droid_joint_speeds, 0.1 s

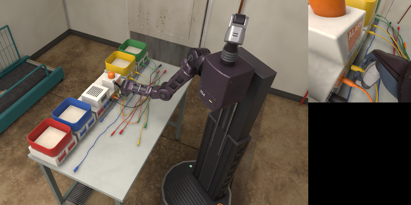R joints 15 17 51 60 -30 -62 112, 326 -590 25, 44 -25 -86, -78 -58 -24, 3, tips 14 27 90, 15 47 92, 5 38 53, -9 36 47, -19 35 42. Torso joints 839. Base. Camera 791 651 1262, -36 -61 -70, -88 48 4

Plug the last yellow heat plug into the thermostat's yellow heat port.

[0.00, 0.00, 0.00, 0.00, 0.00, 0.00, 0.00, 1.00, 0.001, 0.020, -0.010, 0.001, -0.010, -0.011, 0.000, 0.000, 0.000, 0.000, 0.000, 0.000, 0.000, 0.000, 0.000, 0.000, 0.000, 0.000, 0.00]
